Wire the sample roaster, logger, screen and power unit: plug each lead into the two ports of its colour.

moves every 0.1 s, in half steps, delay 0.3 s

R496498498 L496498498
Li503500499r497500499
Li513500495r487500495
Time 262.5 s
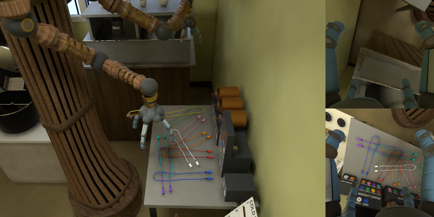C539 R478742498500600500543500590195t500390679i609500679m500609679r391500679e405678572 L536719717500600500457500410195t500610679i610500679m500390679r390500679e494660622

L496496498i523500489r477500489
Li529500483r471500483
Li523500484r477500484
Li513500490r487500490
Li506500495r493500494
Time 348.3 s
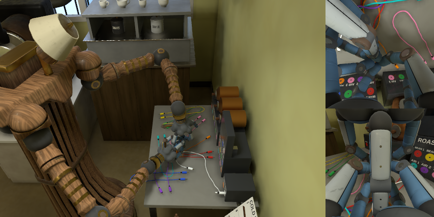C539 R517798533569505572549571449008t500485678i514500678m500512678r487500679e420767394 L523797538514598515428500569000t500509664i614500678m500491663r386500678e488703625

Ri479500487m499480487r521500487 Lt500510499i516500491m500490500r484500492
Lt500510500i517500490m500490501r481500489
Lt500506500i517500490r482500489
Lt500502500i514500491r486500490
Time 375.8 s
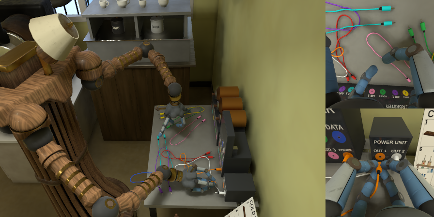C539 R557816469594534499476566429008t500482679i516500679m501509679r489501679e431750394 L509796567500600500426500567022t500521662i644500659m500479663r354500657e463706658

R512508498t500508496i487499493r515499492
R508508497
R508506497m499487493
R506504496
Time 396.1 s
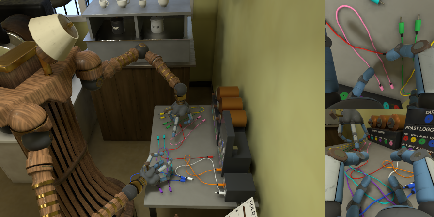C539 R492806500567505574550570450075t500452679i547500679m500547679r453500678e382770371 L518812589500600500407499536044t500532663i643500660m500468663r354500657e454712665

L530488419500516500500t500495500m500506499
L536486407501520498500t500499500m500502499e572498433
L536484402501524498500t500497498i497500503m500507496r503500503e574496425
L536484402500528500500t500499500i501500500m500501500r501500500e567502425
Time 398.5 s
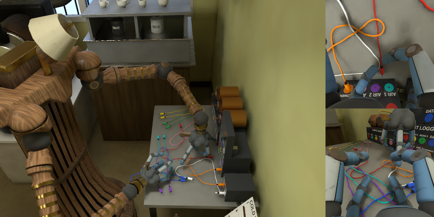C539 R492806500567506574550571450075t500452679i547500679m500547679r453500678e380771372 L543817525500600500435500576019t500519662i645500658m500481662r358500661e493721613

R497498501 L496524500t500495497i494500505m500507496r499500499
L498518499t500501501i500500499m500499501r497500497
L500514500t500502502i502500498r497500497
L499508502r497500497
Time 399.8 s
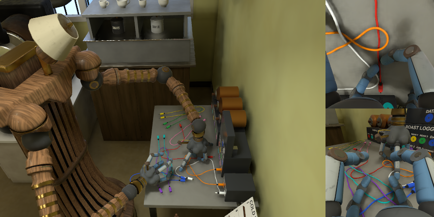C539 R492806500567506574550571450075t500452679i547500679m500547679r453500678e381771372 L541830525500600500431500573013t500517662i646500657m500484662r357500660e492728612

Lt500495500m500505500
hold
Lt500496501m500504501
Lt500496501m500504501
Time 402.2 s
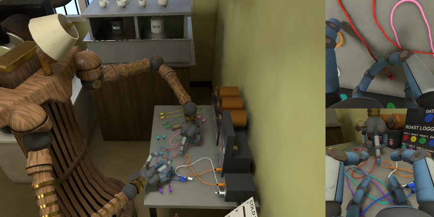C539 R492806500567506574550571450075t500452679i547500679m500547679r453500678e380771372 L532822554501600500415501553000t500506663i616500677m500492663r376500674e479721638

Lr504500502
Lr504500502
Lt500476475m500535460r502500501
Lt500487483i508500496m500524473r494500497
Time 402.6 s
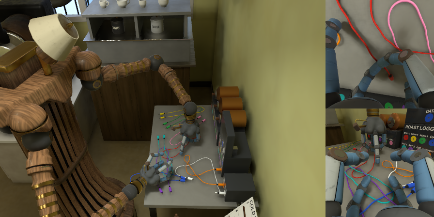C539 R492806500567506574550571450075t500452679i547500679m500547679r453500678e380771372 L532822555500600500415500552000t500506663i616500677m500492663r378500674e479721639

Lt500508495i517500491m500499491r484500490
Lt500521500i522500487m500479499r479500486
Lt500526502i519500487m500474502
Li514500489r487500490
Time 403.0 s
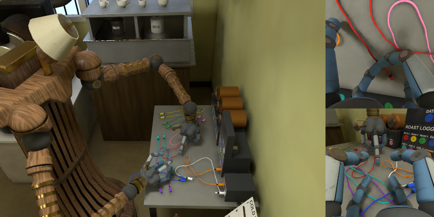C539 R492806500567506574550571450075t500452679i547500679m500547679r453500678e380771372 L532822555500600500415500552000t500507662i620500675m500492662r377500674e479721639

Lt500508501i509500492m500490503
Lm500498501
L498496499t500499500
L498478499t500499500
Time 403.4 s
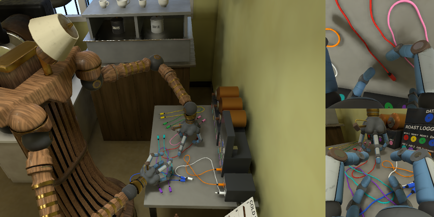C539 R492806500567506574550571450075t500452679i547500679m500547679r453500678e380771372 L532822555500600500415500552044t500533663i642500661m500469662r357500660e479721639

L498458499
L497450501
L497456501
L498472499e503484497
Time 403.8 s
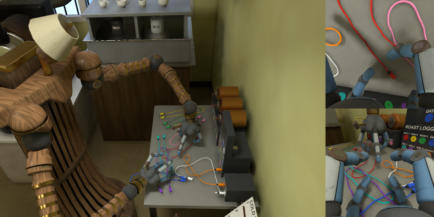C539 R492806500567506574550571450075t500452679i547500679m500547679r453500678e380771372 L532820554500600500415500552044t500532663i646500657m500468663r354500658e478720640

Le505492493
hold
hold
R501498498499506502500e480526511 L493498501t500499500m500503500
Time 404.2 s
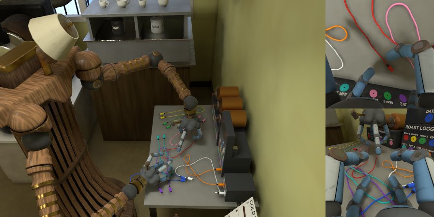C539 R492806500567506574550571450075t500452679i547500679m500547679r453500678e381771372 L532812555500600500415500552044t500532663i646500657m500468663r354500658e478716641

R500492500499510502500e455552524 L487496505500498500500t500494500m500508500
R493482506e479526513 L485494509500496500500t500490500m500510500
R492480508499506502500e532470487 L487494510t500495500m500505500
R498482506498510504500e570432474 L485494509500496500500t500495500m500505500
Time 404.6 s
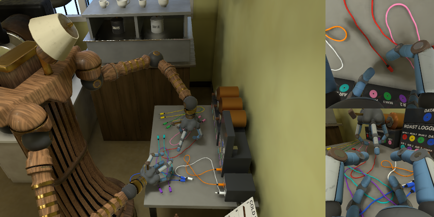C539 R493806500569507572548571448075t500452679i547500679m500547679r453500678e379773373 L531812555500600500415500552042t500531663i646500657m500469663r354500658e478715641

R502476505496518505500e599408477 L473492517500490500500t500499499i500500501m500503498
R503466508495526507500e604412491 L462490527500486500500t500496497i497500503m500507495r503500502
R500462511493530506500 L455488533499484502500t500499499i500500501m500502499r500500499
R498466510493528506500 L444484539499478502500t500496498i496500504m500506497r502500501
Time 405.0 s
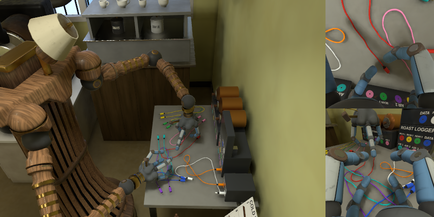C539 R493802501574508567543571444075t500452679i547500679m500547679r453500678e383769371 L528811557500600500413500549026t500523663i646500657m500477663r354500658e476715643

R499470508495524507500 L428478550500466500500t500494497i492500506m500509495r507500506e448486556
R498478506498518506500 L416478558500460500500t500501501i501500499m500499501r498500499e436482562
R497488501 L413480560499460502500t500503503m500494504e431486559
R498494499 L416492558499468502500e428496556
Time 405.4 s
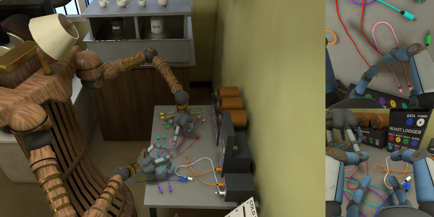C539 R494795502585515551527570434075t500452679i547500679m500547679r453500678e401755371 L517808565500600500406500535017t500520660i644500660m500483660r356500659e469713652

L425514553501478503500e437506545
L445528537501486503500
L471534516
L492524503
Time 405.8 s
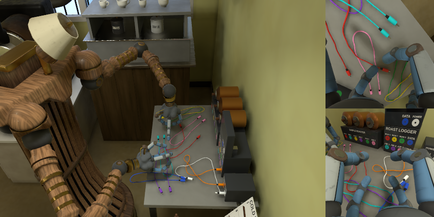C539 R494793503587517546522570432075t500452679i547500679m500547679r453500678e405754374 L499806578501600499400501509022t500521662i645500658m500480662r354500658e452710666

L498510499
L498500499
hold
hold
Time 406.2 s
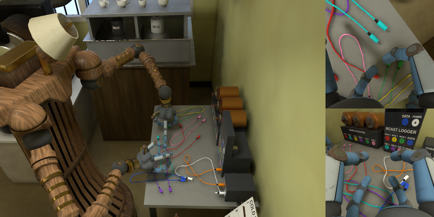C539 R494793503587517546522570432075t500452679i547500679m500547679r453500678e406754374 L494812582499600500400499504023t500521663i645500658m500479662r354500658e446714670

hold
hold
R497500497
hold
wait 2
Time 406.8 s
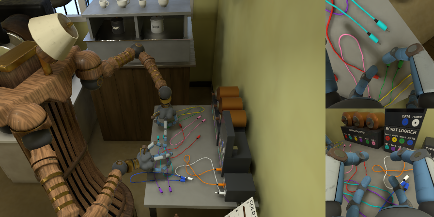C539 R494793503587517546522570432075t500452679i547500679m500547679r453500678e406754374 L494812582499600500400499504023t500521663i645500658m500479662r354500658e446714670

L492504492
L488512488
L481528479501498498500
L476540474
L479544478501498498500e514534488
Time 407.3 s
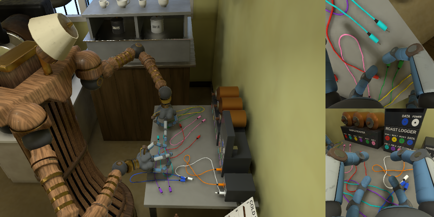C539 R494793503587517546522570432075t500452679i547500679m500547679r453500678e405754373 L494813582499600500400499504023t500521663i645500658m500479662r354500658e446714670

L487542486e511530490
L492534492e508522492
L495526496
L496518498
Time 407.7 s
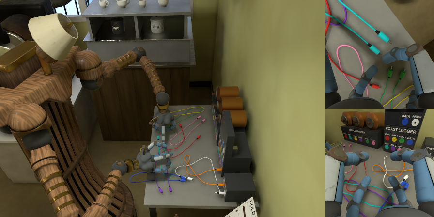C539 R494793503587517546522570432075t500452679i547500679m500547679r453500678e405754373 L490821577500600500400500503023t500521663i645500658m500479662r354500658e448721668

L498514499
L498508499
L498504499
hold
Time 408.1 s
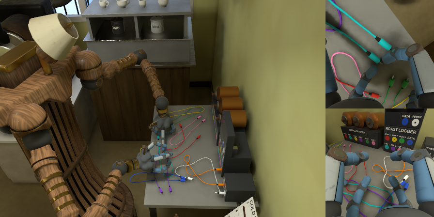C539 R494793503587517546522570432075t500452679i547500679m500547679r453500678e405754373 L489828576500600500400500503023t500521663i645500658m500479662r354500658e449725667

hold
hold
hold
hold
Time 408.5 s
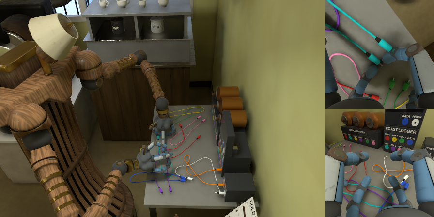C539 R494793503587517546522570432075t500452679i547500679m500547679r453500678e405754373 L489829576500600500400500503023t500521663i645500658m500479662r354500658e449726667

L497498497
hold
hold
hold
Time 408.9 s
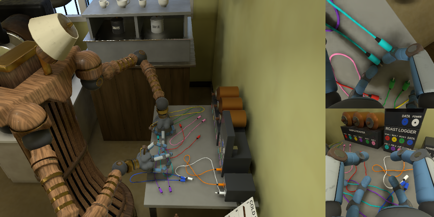C539 R494793503587517546522570432075t500452679i547500679m500547679r453500678e405754373 L489829576500600500400500503023t500521663i645500658m500479662r354500658e449726667

Lt500495500m500504500
L497498501
Lt500495500m500504500
Lt500495500m500505500
Lt500495500
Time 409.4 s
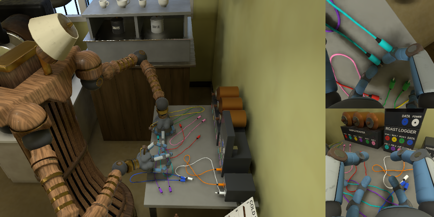C539 R494793503587517546522570432075t500452679i547500679m500547679r453500678e405754373 L489829576500600500400500503021t500520663i645500658m500479662r354500658e449726667

Lt500495500m500505500
Lt500495500m500505500
Lt500497497i499500500m500506496
L498500499t500490491i494500505m500516486r504500503
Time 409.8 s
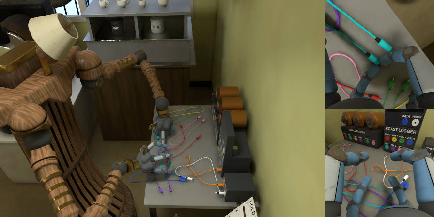C539 R494793503587517546522570432075t500452679i547500679m500547679r453500678e405754373 L489829576500600500400500503009t500513663i645500658m500485663r354500658e449726667

R498498499 Lt500484484i492500506m500526475r507500506
Lt500486487i492500506m500521481r508500507
Lt500491494i492500506m500514490r508500506
Li492500506r508500506
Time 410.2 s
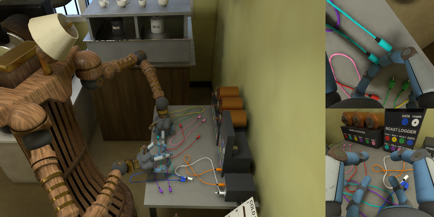C539 R494793503587517546522570432075t500452679i547500679m500547679r453500678e405754373 L489829576500600500400500503005t500512663i644500659m500487663r355500659e449726667

Lt500491493i492500505r508500506
Lt500489491i492500505m500516487r508500505
Lt500486488i492500505m500520482r508500505
Lt500484486i492500505m500523479r505500503
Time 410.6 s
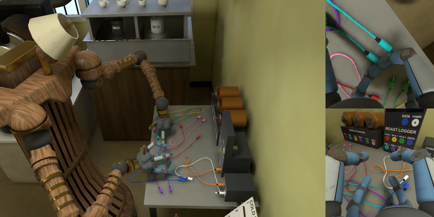C539 R494793503587517546522570432075t500452679i547500679m500547679r453500678e405754374 L489829576500600500400500503000t500508661i636500665m500491660r365500667e449726667

Lt500482483i492500505m500526474r507500504
L498500499t500479480i492500505m500529470r507500504
L498496499t500477477i492500505m500532465r508500504
L498490499i492500505r508500505
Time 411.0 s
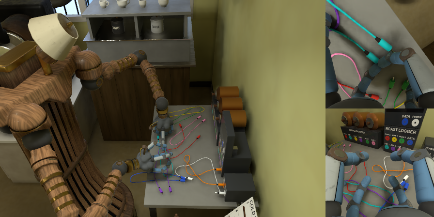C539 R494793503587517546522570432075t500452679i547500679m500547679r453500678e405754374 L489829576500600500400500503000t500508661i630500669m500491660r369500670e449726667

L498484499i491500505r508500504
L499474497t500478478i491500504m500531467r507500504
L501464498t500481482i492500504m500528473r506500503
L505452493500504500500t500484486i491500504m500524479r509500504
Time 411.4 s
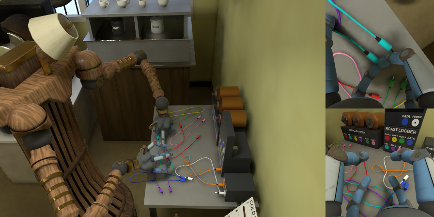C539 R494793503587517546522570432075t500452679i547500679m500547679r453500678e405754374 L489828576500600500400500503000t500507662i625500673m500491661r375500673e449725667

L515438485503510499500t500487489i491500504m500519484r507500503e528458486
L532432472507520499500t500489490i495500502m500517486r504500501e553448468
L550434460512532498500i501500499e576442446
R499502502500498500500e504500502 L563440451513544499500t500486487i504500498m500520482r499500499e584444432
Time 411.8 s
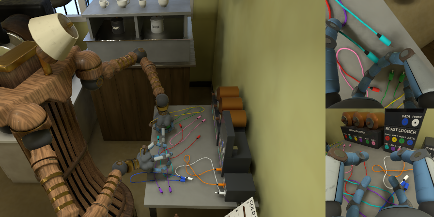C539 R494793503587517546522570432075t500452679i547500679m500547679r453500678e405754374 L490821576500600500400500504000t500507662i615500678m500491661r383500677e449721667

R499508508501494498500e502502501 L569444447515550496500t500484485i505500498m500524478r498500499e580448426
R498518521502484494500 L567448446514552493500t500482482m500527474r498500499e572452424
R497530538506474492500 L566448448514550493500t500479480m500530470r498500499
R495540546507466490500 L566456448512542492500t500477477m500532465
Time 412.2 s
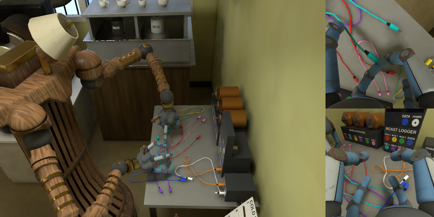C539 R494793503587517546522570432075t500452679i547500679m500547679r453500678e405754374 L500807568502600507404500527000t500507662i612500679m500491662r388500678e463709657

R497546547507464490500e465574515 L565468450508532492500t500476475m500533463
R499538539506470492500 L552484461504522495500e531490453
R497526527504478495500 L527506477
R496514514501488498500 L508512492t500478477m500532465
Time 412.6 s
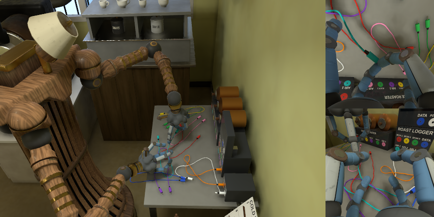C539 R494799511579511561537571440075t500452679i547500679m500547679r453500678e402760376 L516796557511598515420500560000t500507663i615500677m500491662r385500677e477699642

L498510499
R497498501500498500500 Lt500480480i498500501m500529470r502500501
Lt500483484i494500502m500525476r507500503
Lt500486488i494500502m500520482
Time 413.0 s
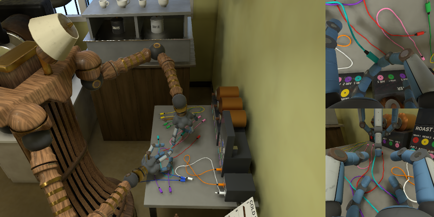C539 R493806517568506573549570449075t500452679i547500679m500547679r453500678e395772380 L524796552514598516426499567000t500507663i615500677m500491662r385500677e481699636

R501498503t500505500i495500500m500495500r504500500 Lt500489490i497500501m500517486r503500501
R505498509 Li502500499m500517485r498500499
R516496518503498499500t500505500i495500500r504500500 Li504500499r496500498
R527494529503498497500t500505500i495500500m500495500r504500500
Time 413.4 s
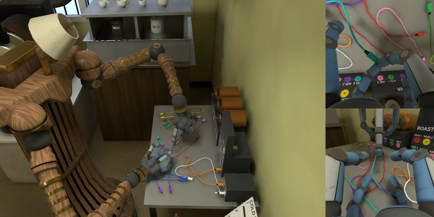C539 R493806518567506574550570449075t500452679i547500679m500547679r453500678e395773380 L524797552514598515426500567000t500507663i610500679m500491662r390500679e481699636

R534492537504498495500t500505500i495500500m500495500r504500500 Li503500499r496500499
R539490541507498494500t500505500i495500500r504500500
R538490543507496494500t500505500i495500500m500495500r504500500
R538488543506496496500t500505500i495500500m500495500r504500500
